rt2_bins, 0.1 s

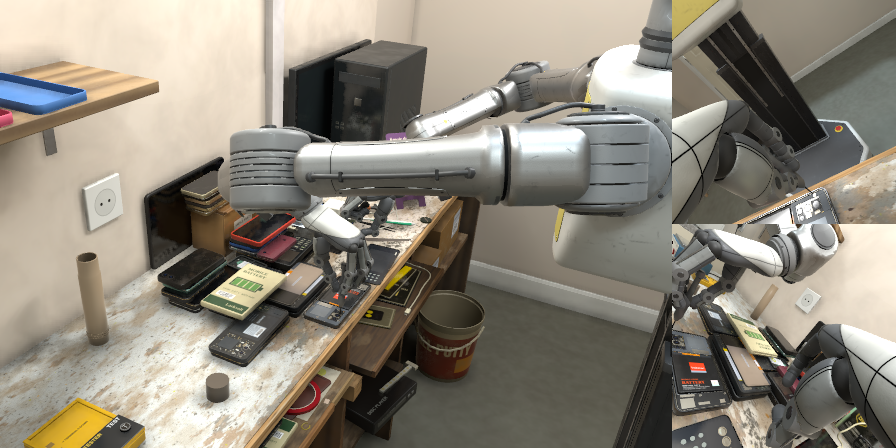R 529 -111 88, 29 30 -91, 64 64 42, 12, tips 16 31 122, 18 71 124, 7 47 80, -11 44 71. L 469 83 84, -13 3 -99, 99 9 -12, 0, tips 17 -43 133, 26 -59 136, 6 -60 136, -11 -72 132. Camera 80 967 710, 37 -81 -46, -90 -44 5

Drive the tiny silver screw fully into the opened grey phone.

0 128 128 128 128 128 128 226 128 128 128 128 128 128 128 128 128 128 128 128 128 128 128 128 128 128 255 128 128 128 128 128 128 128 128 128 128 128 128
